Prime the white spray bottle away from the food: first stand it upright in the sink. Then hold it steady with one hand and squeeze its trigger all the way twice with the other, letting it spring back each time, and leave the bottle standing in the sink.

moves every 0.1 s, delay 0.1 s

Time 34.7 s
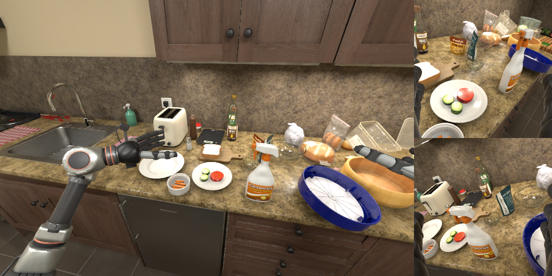C530 R593549314484507599595528513126t500425645i523574647m500574647r477574647e643607220 L464574366589507546546490412126t500576645i523426647m500426647r477426647e388628286

hold
R498501503499498499500t500506500i500494500m500494500r500494500
R495502508498495496500t500511500i500489500m500489500r500489500
R491503513497492494500t500511500i500489500m500489500r500489500
R489504518495489492500t500509499i500490499m500490499r500490499
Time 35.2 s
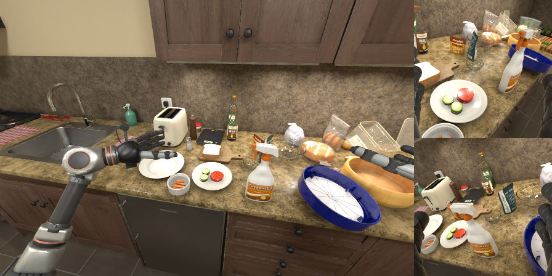C530 R590550317478511597595524519112t500434646i523564647m500564647r477564647e645604221 L464574366589507546546490412126t500576645i523426647m500426647r477426647e388628286

R487505520494487491500t500507499i500489499m500489499r500489499
R486506521494486490500t500506500i500489500m500489500r500489500
R486505522494485490500t500506500i500488500m500488500r500488500
R485505523494485490500t500507500i500487500m500487500r500487500
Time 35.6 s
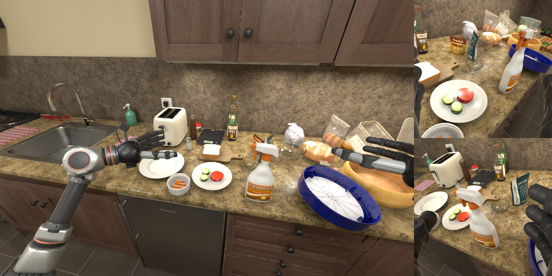C530 R584552326462524589592513536092t500441645i523551647m500551647r477551647e649593228 L464574366589507546546490412126t500576645i523426647m500426647r477426647e388628286

R485506524494486490500t500508500i500490500m500490500r500490500
R485506524494486490500t500509500i500495500m500495500r500495500
R485505523494485490500t500510499i500497500m500497500r500497500
R485505522494485490500t500510499
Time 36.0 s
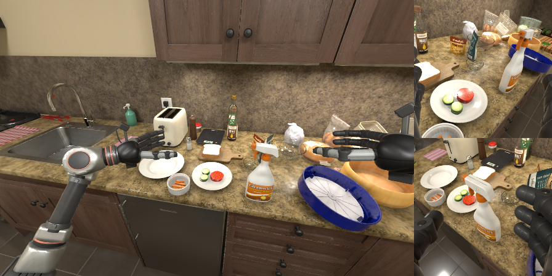C530 R577555336448539576583504555074t500450645i523542647m500542647r477542647e646590246 L464574366589507546546490412126t500576645i523426647m500426647r477426647e388628286

R484505522494486490500t500503500i500496500m500496500r500496500
R484505523494486490500t500513499i500491499m500491499r500491499
R484505523494486490500t500503500i500500501m500500501r500500501
R484505523494486490500t500509500i500498500m500498500r500498500
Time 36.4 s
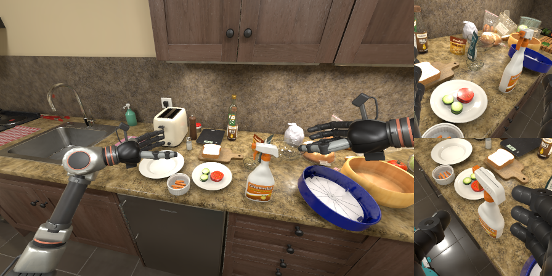C530 R570558346440554559569498572059t500459645i523536646m500536646r477536646e639586264 L464574366589507546546490412126t500576645i523426647m500426647r477426647e388628286

R485505523495486489500t500499500i500504500m500504500r500504500
R485505523495486489500i500503500m500503500r500503500
R484505523494487490500
R483505523494487490500
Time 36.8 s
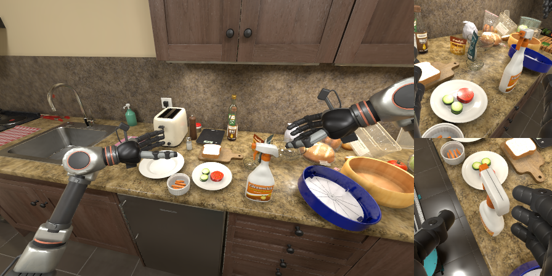C530 R564561356438568540551496586063t500459645i523540647m500540647r477540647e629578280 L464574366589507546546490412126t500576645i523426647m500426647r477426647e388628286

R484505523494487490500
R485505522495488490500
R486504519496489491500
R488504517496490492500
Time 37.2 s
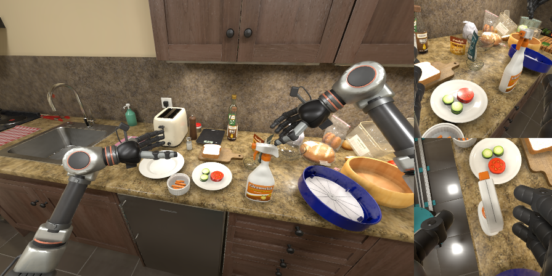C530 R557563365443579522533498594064t500459645i523540647m500540647r477540647e617568293 L464574366589507546546490412126t500576645i523426647m500426647r477426647e388628286

R490504515496491493500
R491503513497493494500
R494502508499496496500
R498501503500498498500
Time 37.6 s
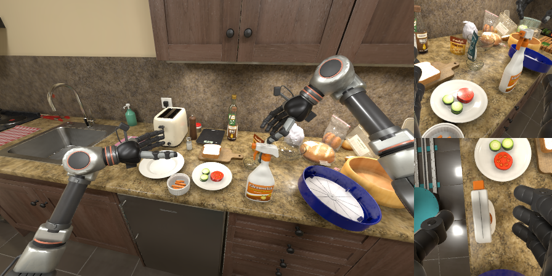C530 R554565370448585511522500598064t500459645i523540647m500540647r477540647e608562299 L464574366589507546546490412126t500576645i523426647m500426647r477426647e388628286

hold
hold
R501501500t500501501i500499500m500499500r500499500
R502508498t500505501i500495500m500495500r500495500
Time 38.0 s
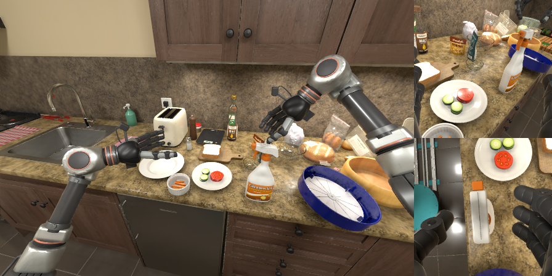C530 R554565370448585511521500598064t500459645i523540647m500540647r477540647e608561299 L464574366589507546546490412126t500576645i523426647m500426647r477426647e388628286

R504515496500499500500t500505500
R506520495t500505500i500495500m500495500r500495500
R506522495500499500500t500505500i500495500m500495500r500495500
R504522497t500505500i500495500m500495500r500495500
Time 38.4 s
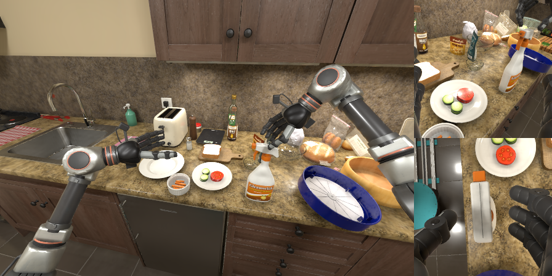C530 R556573368448585511520500598053t500464645i523535647m500535647r477535647e612567297 L464574366589507546546490412126t500576645i523426647m500426647r477426647e388628286

R501519499t500505500i500495500m500495500r500495500
R500515500t500505500i500495500m500495500r500495500
R500513499t500505500i500494500m500494500r500494500
R500507499t500505500i500494500m500494500r500494500
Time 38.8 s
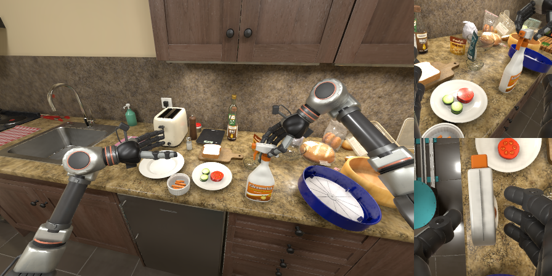C530 R556580368448585511520500598042t500469645i523529647m500529647r477529647e613572295 L464574366589507546546490412126t500576645i523426647m500426647r477426647e388628286

R500502500t500506500i500494500m500494500r500494500
Rt500506500i500494500m500494500r500494500
Rt500506500i500494500m500494500r500494500
Rt500506500i500494500m500494500r500494500
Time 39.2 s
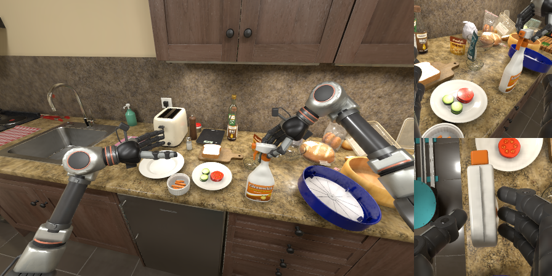C530 R556581368448585511520500598029t500475645i523522647m500522647r477522647e613572295 L464574366589507546546490412126t500576645i523426647m500426647r477426647e388628286

Rt500506500i500494500m500494500r500494500
Rt500506500i500494500m500494500r500494500
Rt500503500i500494500m500494500r500494500
Rt500507497i500496498m500496498r500496498
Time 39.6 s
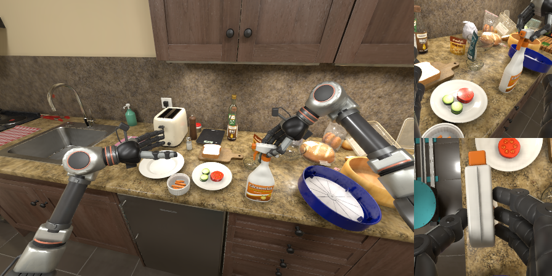C530 R556580368448585511520500598021t500479646i523517648m500517648r477517648e613572295 L464574366589507546546490412126t500576645i523426647m500426647r477426647e388628286

Rt500520491i500490496m500490496r500490496
Rt500531483i500485493m500485493r500485493
Rt500533482i500483493m500483493r500483493
Ri500482493m500482493r500482493
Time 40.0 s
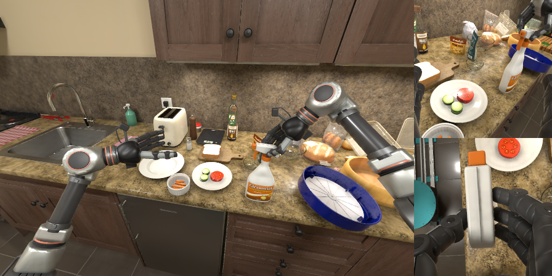C530 R556581368448585511520500598018t500481644i523516647m500516647r477516647e613572295 L464574366589507546546490412126t500576645i523426647m500426647r477426647e388628286

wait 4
R501499499
hold
hold
hold
R500490500
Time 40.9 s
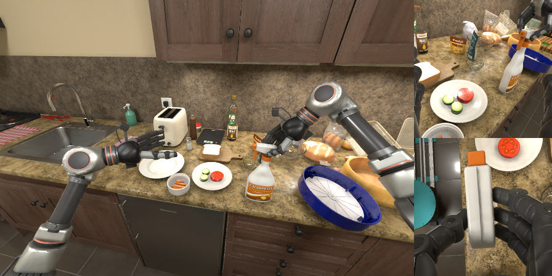C530 R556581368448585511520500598017t500481644i523516647m500516647r477516647e613572295 L464574366589507546546490412126t500576645i523426647m500426647r477426647e388628286

R500479499e495489505
R500467498e494483506
R502460493500501500500e500475503
R507464479500504500500e516479492
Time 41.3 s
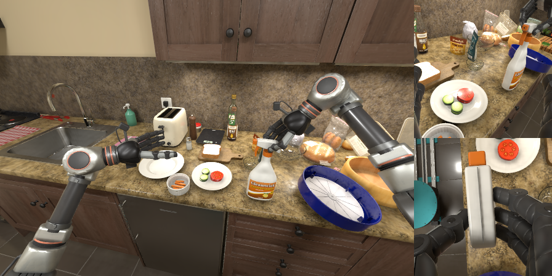C530 R556571367448585510520500598017t500481644i523516647m500516647r477516647e612565296 L464573366589507546546490412126t500576645i523426647m500426647r477426647e388628286

R512474464500506500500e529491481
R516487457500508501500e537497473
R517494457500508501500e537502469
R514498460499507500500
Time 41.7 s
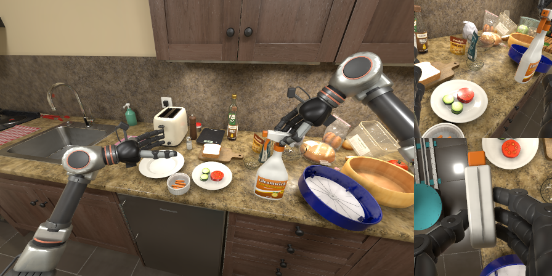C530 R561562353450585517530499595017t500481644i523516647m500516647r477516647e627563285 L464573366589507546546490412126t500576645i523426647m500426647r477426647e388628286

R511499465499506500500
R509499470499505501500
R508498475499504501500
R505498485
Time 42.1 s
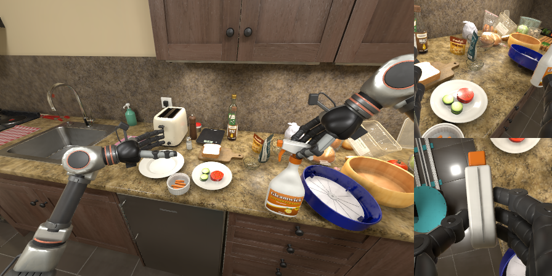C530 R566563339451585521539500592017t500481644i523516647m500516647r477516647e635566275 L464573366589507546546490412126t500576645i523426647m500426647r477426647e388628286

R502498495500501500500
hold
hold
hold
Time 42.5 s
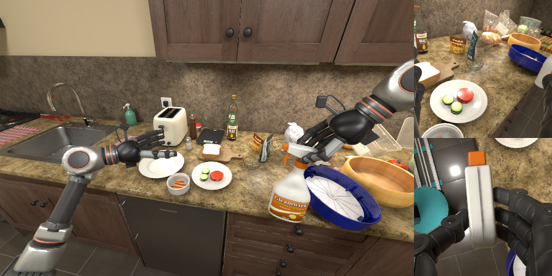C530 R567563336452585522540500591017t500481644i523516647m500516647r477516647e636566275 L464573366589507546546490412126t500576645i523426647m500426647r477426647e388628286

hold
R500497498
R500497498t500531484i500482492m500482492r500482492
hold
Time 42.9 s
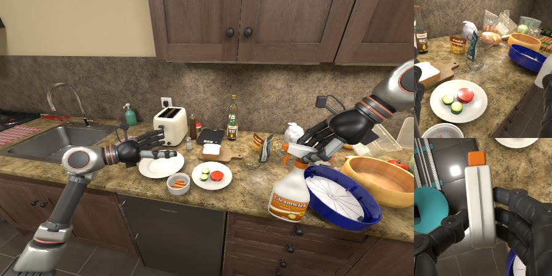C530 R567563336452585522540500592017t500481644i523516647m500516647r477516647e636566275 L464573366589507546546490412126t500576645i523426647m500426647r477426647e388628286

hold
hold
hold
B500502500
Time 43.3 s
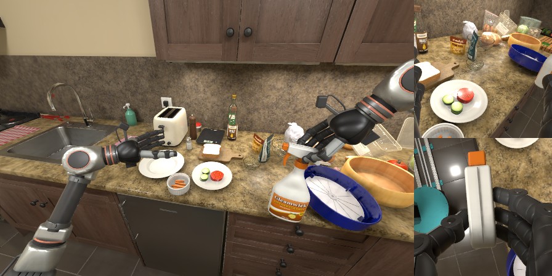C530 R567563336452585522540500592017t500481644i523516647m500516647r477516647e636566275 L464573366589507546546490412126t500576645i523426647m500426647r477426647e388628286

B500506500
B500510500
B500515500
B500519500
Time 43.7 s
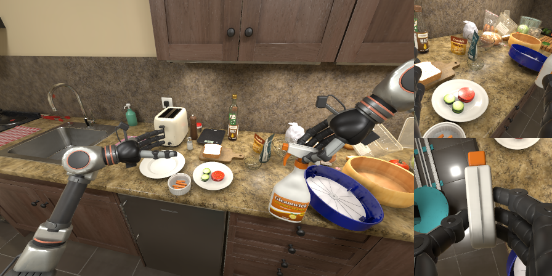C530 R567563336452585522540500592017t500481644i523516647m500516647r477516647e635566275 L463573366589507546546490412126t500576645i523426647m500426647r477426647e386628286

B500523499
B500527499
B500531500
B500534500
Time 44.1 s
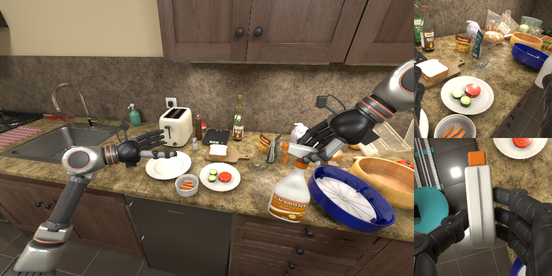C530 R567563336452585522540500592017t500481644i523516647m500516647r477516647e634566275 L463573366589507546546490412126t500576645i523426647m500426647r477426647e385628286

B500538500
B500542499
B500545499
B500548499
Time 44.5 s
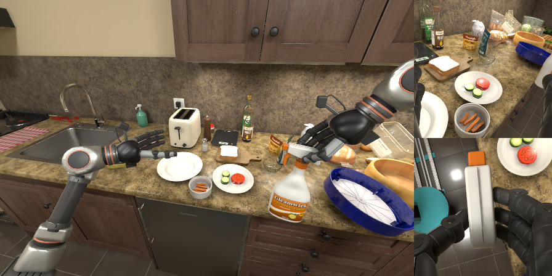C530 R567563336452585522540500592017t500481644i523516647m500516647r477516647e633566275 L464573366589507546546490412126t500576645i523426647m500426647r477426647e385628287

B499552500
B499555500
B500557499
B500560499
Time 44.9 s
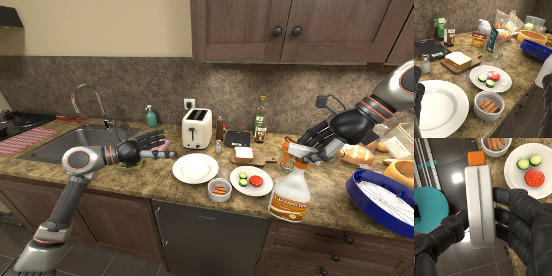C530 R567563336452585522540500592017t500481644i523516647m500516647r477516647e633566275 L464573366589507546546490412126t500576645i523426647m500426647r477426647e384628287

B500563499
B500565499
B499567499
B499568499
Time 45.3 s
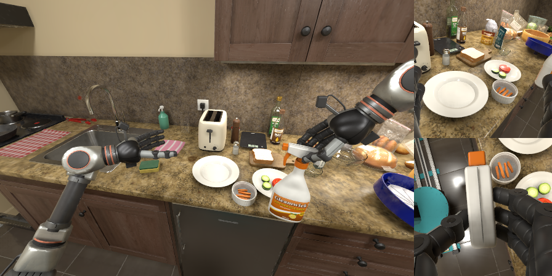C530 R567563336452585521540500592017t500481644i523516647m500516647r477516647e632566275 L464573366589507546546490412126t500576645i523426647m500426647r477426647e384628287

B500570499
B499571499
B499573499
B500574499
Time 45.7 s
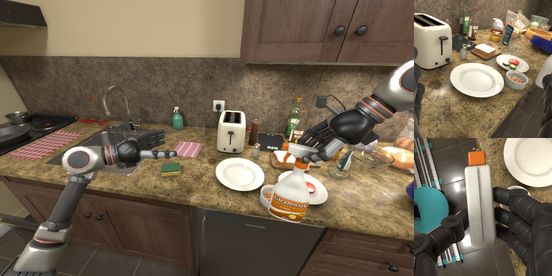C530 R567563336452585521540500592017t500481644i523516647m500516647r477516647e632566275 L464573366589507546546490412126t500576645i523426647m500426647r477426647e384628287

Rt500530485i500481492 B499574499
B498574499
B499575499
B500575499
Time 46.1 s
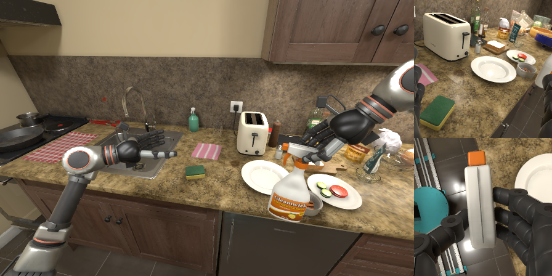C530 R567563336452585522540500592017t500481644i523516647m500516647r477516647e632566275 L464573366589507546546490412126t500576645i523426647m500426647r477426647e384628287

B499575499
B498574499
B499573499
B499572499
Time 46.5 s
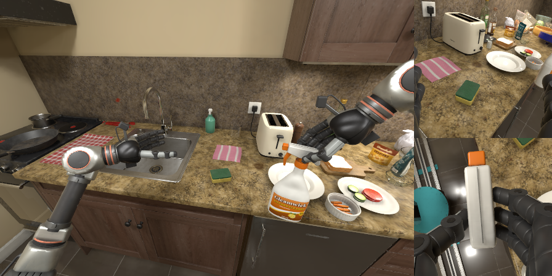C530 R567563336452585521540500592017t500481644i523516647m500516647r477516647e632566275 L464573366589507546546490412126t500576645i523426647m500426647r477426647e384628287

B498571499
B499569500
B499567500
B498566499
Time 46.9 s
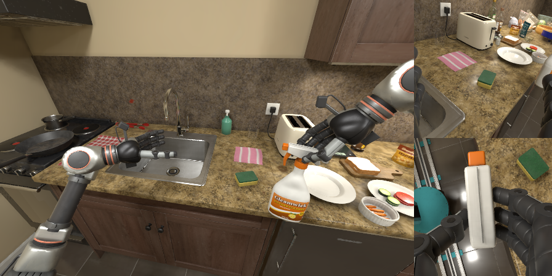C530 R567563336452585522540500592017t500481644i523516647m500516647r477516647e633566275 L464573366589507546546490412126t500576645i523426647m500426647r477426647e384628287

B499564499
B499561499
B498558499
B499556499
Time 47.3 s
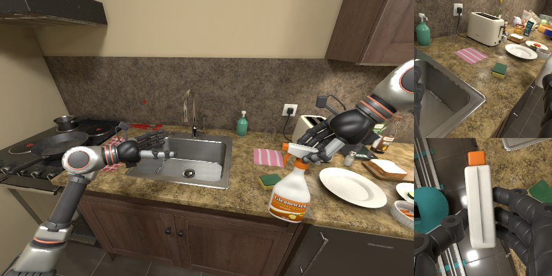C530 R567563336452585521540500592017t500481644i523516647m500516647r477516647e633566275 L464573366589507546546490412126t500576645i523426647m500426647r477426647e385628286

B499553499
B499550500
B499547500
B499544499
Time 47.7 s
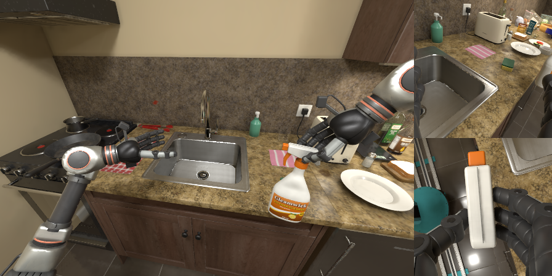C530 R567563336452585522540500592017t500481644i523516647m500516647r477516647e634566275 L464573366589507546546490412126t500576645i523426647m500426647r477426647e385628286

B499540499
B499536500
B499532500
B499528499
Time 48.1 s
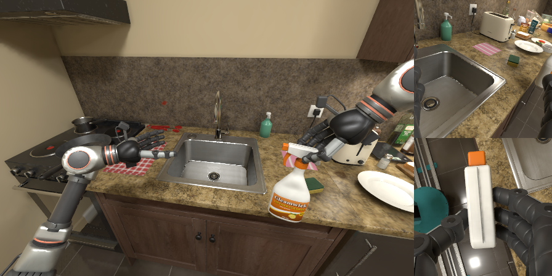C530 R567563336452585522540500592017t500481644i523516647m500516647r477516647e635566275 L464573366589507546546490412126t500576645i523426647m500426647r477426647e386628286

B500525499
B500521500
B499516500
B499512500
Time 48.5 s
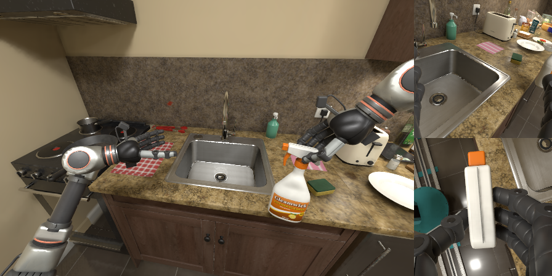C530 R567563336452585521540500592017t500481644i523516647m500516647r477516647e636566274 L464573366589507546546490412126t500576645i523426647m500426647r477426647e387628286

B500508500
hold
hold
hold
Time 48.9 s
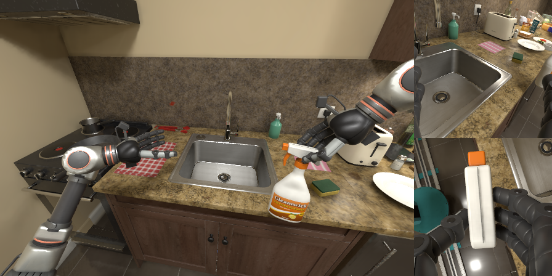C530 R567563336452585521540500592017t500481644i523516647m500516647r477516647e636566274 L464573366589507546546490412126t500576645i523426647m500426647r477426647e388628286

hold
hold
hold
hold
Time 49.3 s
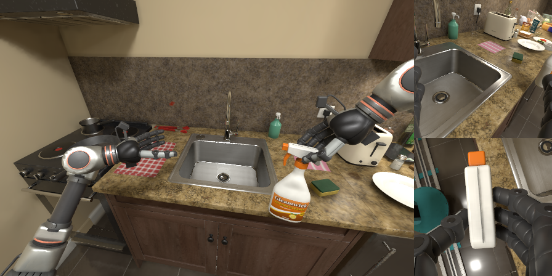C530 R567563336452585522540500592017t500481644i523516647m500516647r477516647e636566275 L464573366589507546546490412126t500576645i523426647m500426647r477426647e388628286

hold
hold
hold
hold
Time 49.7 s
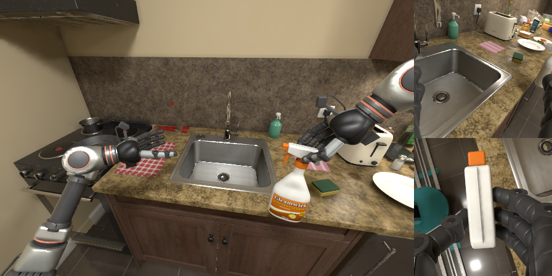C530 R567563336452585522540500592017t500481644i523516647m500516647r477516647e636566275 L464573366589507546546490412126t500576645i523426647m500426647r477426647e388628286

Li500497499r500497499
Li500489495r500489495
Li500480489r500480489
Li500481489r500481489
Li500484489r500484489
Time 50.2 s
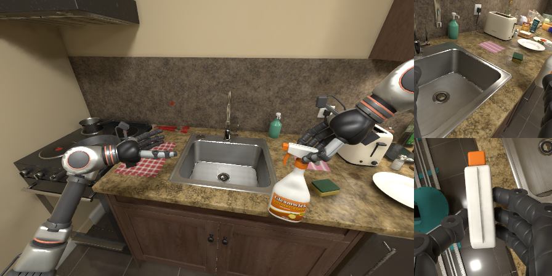C530 R567563336452585522540500592017t500481644i523516647m500516647r477516647e636566275 L464573366589507546546490412126t500576645i523412640m500426647r477412640e388628286

Li500488491r500488491
hold
hold
R496499510500502500500 L506504502500499502500t500499500m500501500
